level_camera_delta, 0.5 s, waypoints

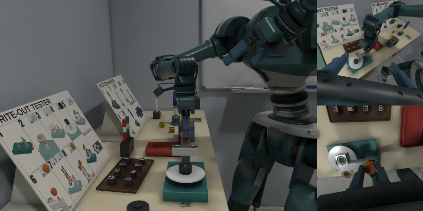R 78 261 818, 1 100 0, 1 0 100, 31. L 210 32 684, -54 61 59, 77 6 64, 110. Base. Camera 402, -1 20 98, 100 3 0

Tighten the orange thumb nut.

R499499500500504500512 L500500500 B500500500
